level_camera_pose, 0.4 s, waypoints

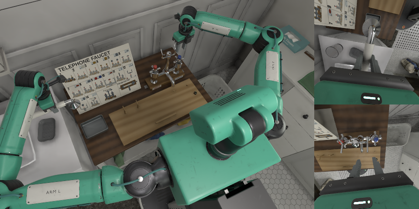R 184 810 785, 0 100 0, 81 0 58, 36. L -405 799 388, 0 100 0, 49 0 -87, 23. Base. Camera 1141, 6 88 46, 100 -7 0
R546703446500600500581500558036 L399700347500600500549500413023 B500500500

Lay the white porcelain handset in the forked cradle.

R581699433500600500582500558036 L399699347500600500549500413000
